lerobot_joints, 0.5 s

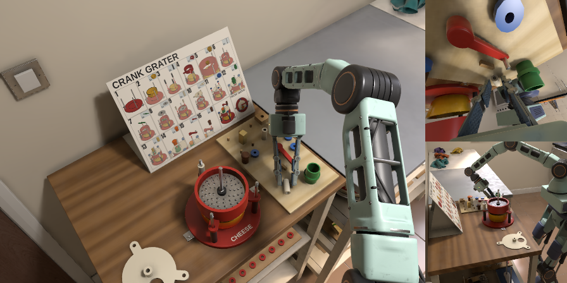R joints 43 65 22 69 -11 94 16, 403 -202 39, -56 43 -71, -61 -79 0, 29. Torso joints 396. Base. Camera 48 268 889, 54 -35 -77, -59 -81 -5
{"j1.pos": 43.4, "j2.pos": 65.1, "j3.pos": 21.9, "j4.pos": 68.7, "j5.pos": -11.2, "j6.pos": 93.9, "j7.pos": 16.2, "grip.pos": 21, "t1.pos": 395.7, "forward.pos": 0.0, "left.pos": 0.0, "turn_left.pos": 0.0}

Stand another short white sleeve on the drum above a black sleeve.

{"j1.pos": 43.5, "j2.pos": 64.9, "j3.pos": 21.9, "j4.pos": 69.3, "j5.pos": -11.2, "j6.pos": 93.3, "j7.pos": 16.3, "grip.pos": 8, "t1.pos": 395.7, "forward.pos": 0.0, "left.pos": -0.1, "turn_left.pos": 0.0}
